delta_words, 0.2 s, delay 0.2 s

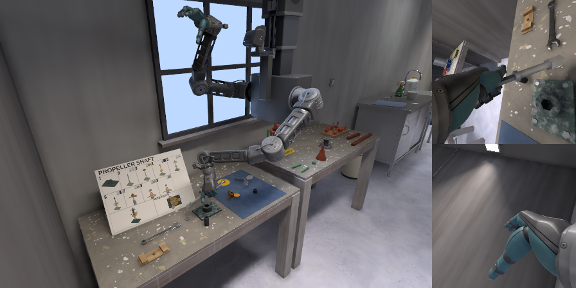R -95 -84 1048, -31 58 -76, -33 -81 -48, 96, tips 15 -12 123, 21 106 124, 4 106 125, -13 107 122. L -33 729 1041, 33 94 12, 12 -17 98, 0, tips 54 -100 78, 23 -46 57, 5 -44 53, -12 -42 47. Base. Camera 851, -1 37 93, 100 3 0

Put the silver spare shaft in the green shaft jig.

R right 0 L left 9 up 19 away 2 tipnear 2 cw 16 tipright 6t500500500i500498498m500498500r500498499 B500500500
